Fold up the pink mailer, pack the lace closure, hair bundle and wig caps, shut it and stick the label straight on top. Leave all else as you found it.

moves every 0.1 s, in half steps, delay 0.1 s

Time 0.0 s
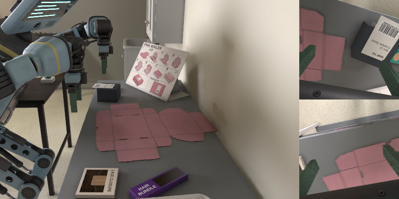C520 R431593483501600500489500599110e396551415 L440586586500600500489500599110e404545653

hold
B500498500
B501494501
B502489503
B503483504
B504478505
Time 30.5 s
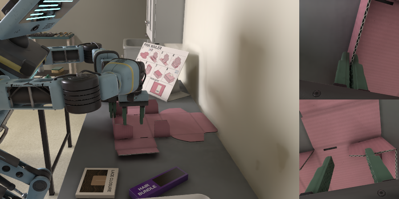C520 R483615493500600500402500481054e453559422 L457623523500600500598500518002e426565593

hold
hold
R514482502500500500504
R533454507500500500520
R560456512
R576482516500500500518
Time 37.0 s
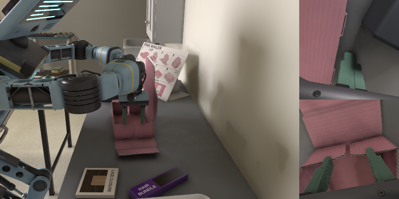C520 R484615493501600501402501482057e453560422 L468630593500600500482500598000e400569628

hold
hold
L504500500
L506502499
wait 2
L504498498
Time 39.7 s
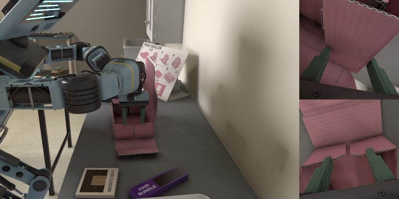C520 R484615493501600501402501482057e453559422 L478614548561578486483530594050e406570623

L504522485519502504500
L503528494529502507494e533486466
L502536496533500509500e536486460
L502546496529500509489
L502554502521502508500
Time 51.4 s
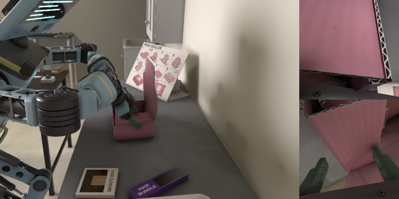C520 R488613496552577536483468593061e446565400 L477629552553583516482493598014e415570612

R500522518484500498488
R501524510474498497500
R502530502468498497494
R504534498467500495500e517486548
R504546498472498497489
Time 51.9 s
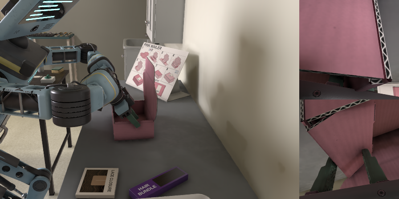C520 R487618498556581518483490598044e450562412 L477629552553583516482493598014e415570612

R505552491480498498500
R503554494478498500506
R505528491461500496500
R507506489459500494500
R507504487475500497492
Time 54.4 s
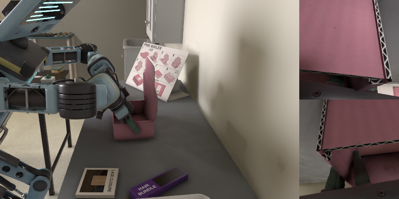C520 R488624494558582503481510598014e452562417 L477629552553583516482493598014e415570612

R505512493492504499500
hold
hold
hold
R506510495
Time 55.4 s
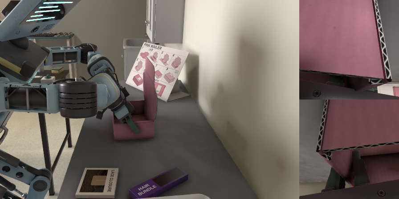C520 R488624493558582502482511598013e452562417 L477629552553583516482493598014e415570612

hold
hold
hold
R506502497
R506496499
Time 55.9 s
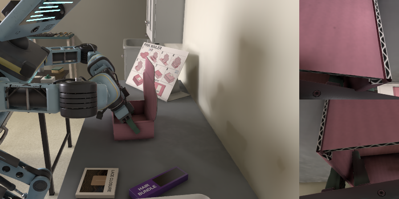C520 R488624493558582502482511598013e452562417 L477629552553583516482493598014e415570612

R506494499
hold
hold
hold
R506510497498502500496
R504522498502502500510
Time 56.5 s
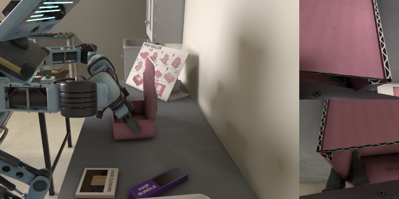C520 R488623493558582501482511598012e452562417 L477629552553583515482494598014e415570612

R504528500502502500500
R504532500502502500500
R504528498
R504528496
R504534496498500502490
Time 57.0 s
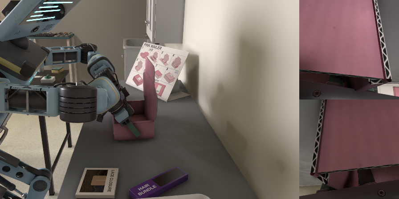C520 R488627494558581504482508598022e452565416 L477629552553583516482493598014e415570612

R504540498
R506544495
R506550495e503514506
R506552495e503514506
R506552495498498498497e501524506
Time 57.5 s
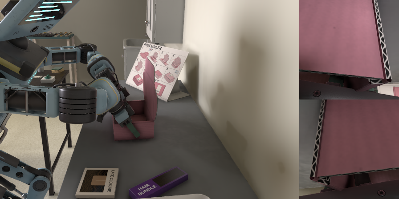C520 R488628494557582504483507598015e452565417 L477629552553583516482493598014e416571612

Re500526504
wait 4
R506554495
hold
hold
hold
R506528497496498496495
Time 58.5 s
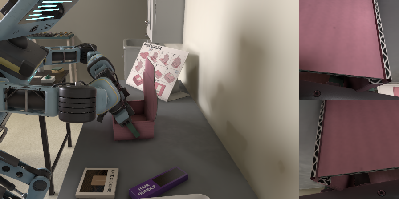C520 R488628494556582505483506598014e452565416 L477629552553583516482493598014e415570612

R506506497
R506500499496498496504
hold
R504500502496498496507
hold
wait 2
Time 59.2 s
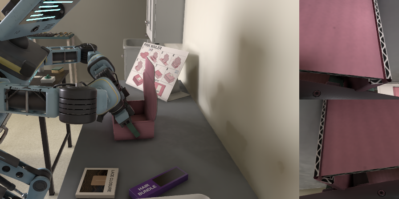C520 R488628493556582505483506598011e452565415 L477629552553583515482493598014e415570612

hold
R504510500
R504518500
R504526500494500497500
R504534500
R504544500e506512515
R504550500
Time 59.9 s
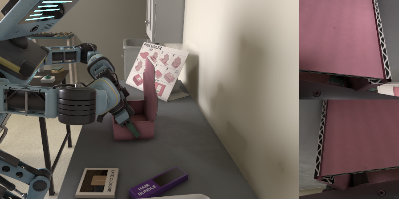C520 R488628493556582505482506598011e452565416 L477629552553583516482493598014e415570612

R504552500
hold
hold
R504554500494500497510
hold
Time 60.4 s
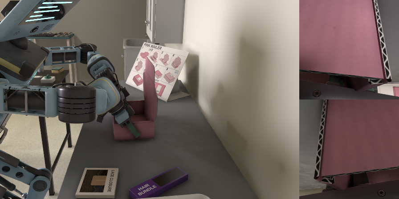C520 R488628493556582505482506598011e452565416 L477629552553583516482493598014e415570612

hold
R506548499
hold
R508546499497502490491
hold
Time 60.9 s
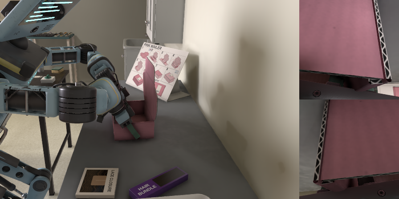C520 R488629493554584505481507598020e452565416 L477629552553583516482493598014e415570612

hold
hold
hold
R504522500500502496517 L504510502502500498516
R500494500500500498500 L502492500500500500500
R494452499505500493500 L494454499497500494500
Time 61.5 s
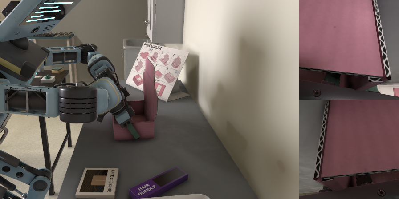C520 R487629493552585505481506598030e452565416 L477628552552584515482494598030e415570612

R486414498509502491500e490458477 L481416496493500493500e486458516
R473402495508504501500e488446477 L469402495490500501500e482446518
R469412491505502513500e486450481 L466412498491500513500e489470509
R469436489499502526500 L468438499491500525500e489464509
R471456489495500531500 L470458499491500531500
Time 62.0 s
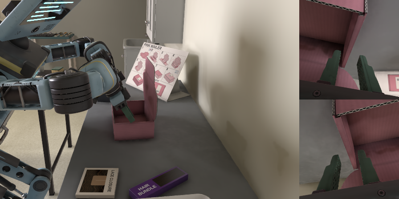C520 R480606491543590507482500598030e449553410 L469606551543590507483500598030e412560616

R481476494496500523500 L482474500496500523500
hold
R500502500
hold
hold
hold
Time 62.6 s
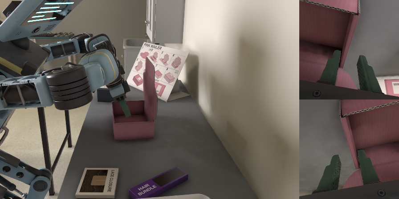C520 R478603491537593506482500598030e448551410 L467604551537593507483500598030e412557616

R502504500 L498502500
L496504502
hold
R500502500
hold
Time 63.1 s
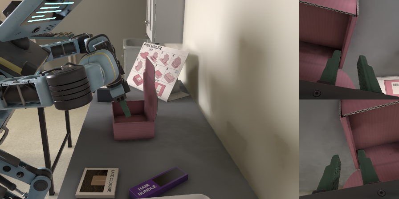C520 R478604491537593506482500598030e448552410 L467604551537593507483500598030e411557616

hold
B501500495
B502500481
B504499463
B505498449
B506498442
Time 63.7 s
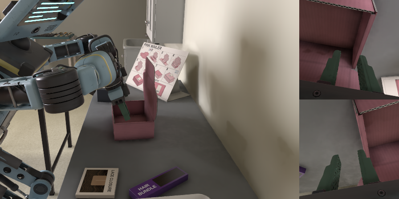C520 R479604477537593503492500600030e441552400 L473604539537593503492500600030e424557609

B506499443
L500500500 B505499452
B504499468
B502500486
hold
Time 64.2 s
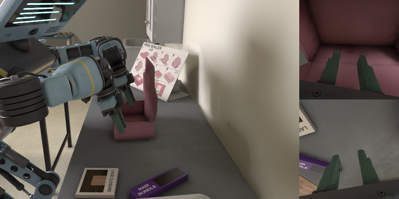C520 R477604456537593498507500600030e428552386 L480604518537593498507499600030e442557594

hold
hold
hold
R500500498
hold
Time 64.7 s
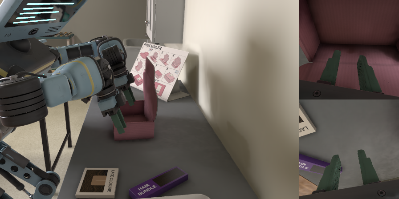C520 R477604457537593497507500600030e428552386 L480604519537593498507500600030e442557595

hold
R497500494500498502508
R482506462499494510500
R464512427498488520516
R454514408499486526500
R454514408501484526508e438512432
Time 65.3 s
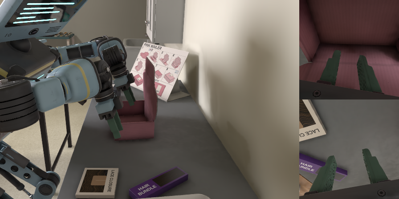C520 R470606444525597499499501600047e421554376 L480604518537593498507500600030e442557595

R454512408499484526500
R454512408499484526509
R454512408499484526500
R459512414499486524500
R474506448498492516500
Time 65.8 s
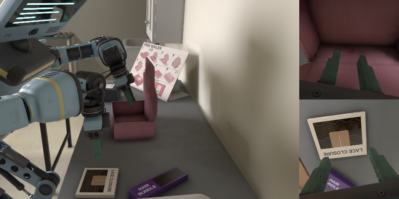C520 R459609422505600501485500599064e405559362 L480604518537593498507500600030e442557595

R490502483
hold
hold
hold
hold
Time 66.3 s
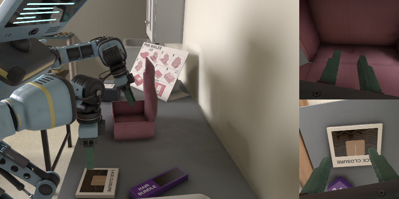C520 R457609418500600500483500599064e404559362 L480604519537593498507500600030e442557595

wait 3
R509532507
R520564514e521516512
R524580518e528520517
R522576516e521522512
R511560511
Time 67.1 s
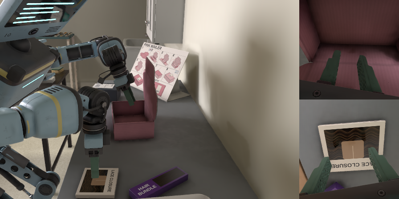C520 R461622420499600500483500599064e409563365 L480604518537593498507500600030e442557595

R504540504
R500518500
hold
hold
hold
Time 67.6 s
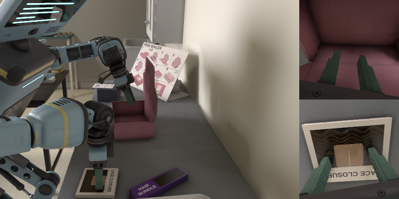C520 R462629421500600500483500599064e410565365 L480604519537593498507500600030e442557595

R511504527
R524504556
R530504569
R529504567
R527504567e547496549
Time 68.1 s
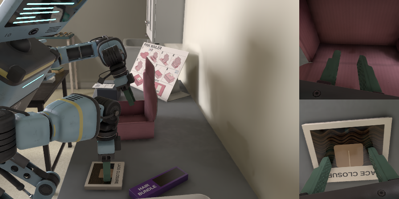C520 R469629436500600500483500599064e420566374 L480604519537593498507500600030e442557595

R527504567e548494555
R529504567
R529504567
R529506567
R527506564
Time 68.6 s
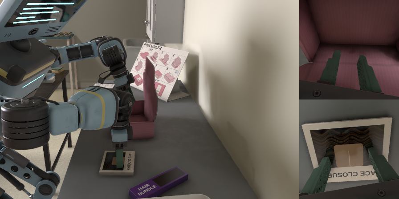C520 R476629454500600500483500599064e432565389 L480604519537593498507500600030e442557595

R516506540
hold
R500506500500500500500
hold
R500500498
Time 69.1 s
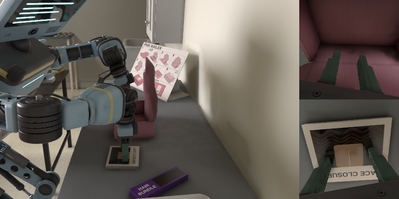C520 R478629457500600500483500599064e435566394 L480604518537593498507500600030e442557595

R500476498
R498450496500500500484e495470494 L499500494500500502493
R494446479500504500500e486466479 L490506461499498510500
R486460459502508500470 L480512424498496520492
R484472447502510502500 L475516402499496524500
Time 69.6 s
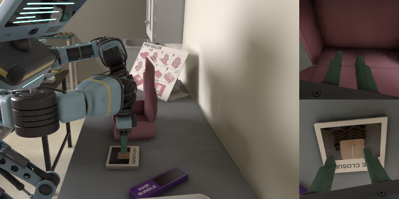C520 R476620453500600501486500599034e432561389 L478605511530595498505501600015e445557587

R484474447502510502482 L475516402499496526494
R485470451502510500500 L476516406499494526500
R483470452502512500483 L474516406497494525492e516508406
R483472450502512502500 L473514402497496525500
R483474452502510502500e466486463 L476512410499496524500
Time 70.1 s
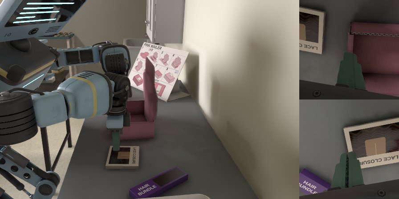C520 R472612439500600503496497600000e423559378 L471610485507600497500503600000e451560561

R491482471 L486508445
R497494490500502500500 L496504482498498504500
hold
L500500502
R502504500 L502504500
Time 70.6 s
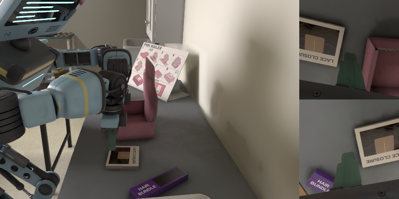C520 R470610435500600503499497600000e420557375 L469611478500600497499503600000e451562554

R514530501500498500500 L512528501500498500500
R528558503500494500500 L523556504500496500500
R539572504500494500500 L528570503500494500500
R535570504500494500500 L526568503
R521554504 L516554500
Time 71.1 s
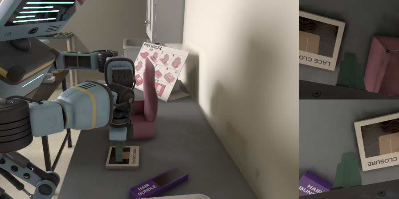C520 R477624436499600503495497600000e424564379 L474624478500600497495503600000e451569553

R507538505 L506538495500498498500
R501532506 L501532494
R499530506e502504502 L502530496
R500518504e502500502 L500518496e500504500
R500504502
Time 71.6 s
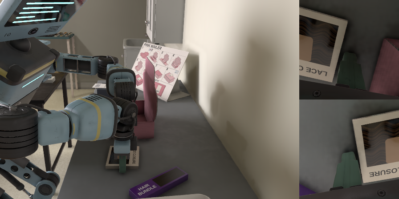C520 R478632437499600503494497600000e426567380 L475633477500600497494503600000e451574552

hold
hold
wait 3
L500498502
hold
hold
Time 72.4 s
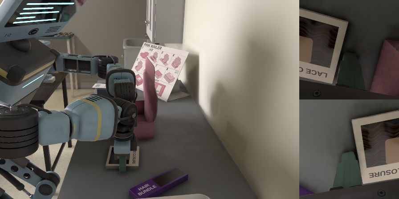C520 R478632437499600503494497600000e426567380 L475632477500600497494503600000e451573552

hold
R500500504 L501500494
R499500508 L501500490
R499500512 L501500488
R499500512 L501500488
hold
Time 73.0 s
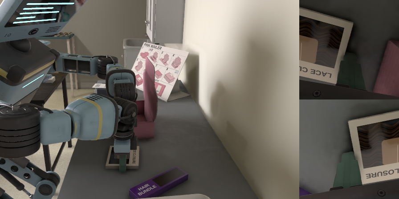C520 R478632439500600503495497600000e427567381 L475632475500600497494503600000e450573550

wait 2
R499500506 L501500494
hold
R499500508
L499500494
hold
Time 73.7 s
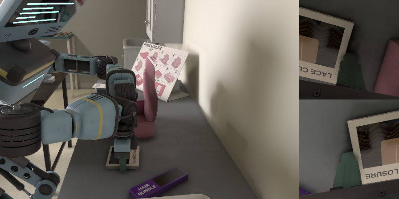C520 R478632439500600502495498600000e427567381 L476632475500600498494502600000e450573549

hold
R499456506 L499458492
R499414508 L499414494
R498394514e498452502 L498392500e500440504
R493402527504500500500e501452508 L493400513496502500500
R484422554504504500500 L490422539496506500500
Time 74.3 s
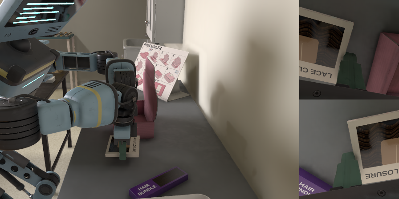C520 R478616440500600502495498600000e426558382 L475615476501600498495502600000e450563551

R474448581502506500500 L485448568498508502500
R470468600502508500500 L481468586498508502500
R467482608502508500500 L480484595496510500500
R465488608502508500500e533484565 L480490595496510500500e485496602
R469490602502508500500e529482565 L479492589498508500500
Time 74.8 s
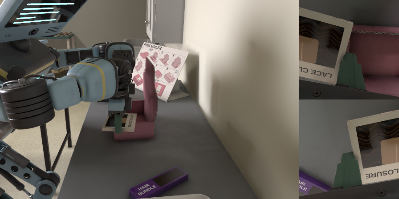C520 R471605461500600502502498600000e434553395 L471605497500600497502503600000e449560575

R479494567e516488540 L486492554498506500500
R491498529 L494498517
R499498508504500502500
hold
hold
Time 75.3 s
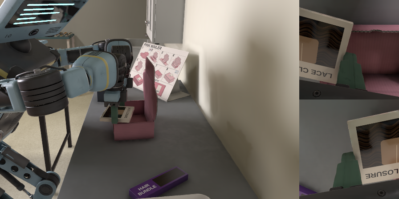C520 R468604472500600502506498600000e436552400 L469604507500600497506503600000e447560582

hold
B500500501
L499498494498500500500 B500500504
B499500507
B499500509
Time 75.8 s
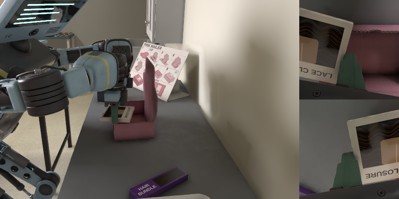C520 R468604473500600503505497600000e437552401 L469604508500600498505502600000e446560583

B498501511
B498501513
B498500515
B498500516
B498500517
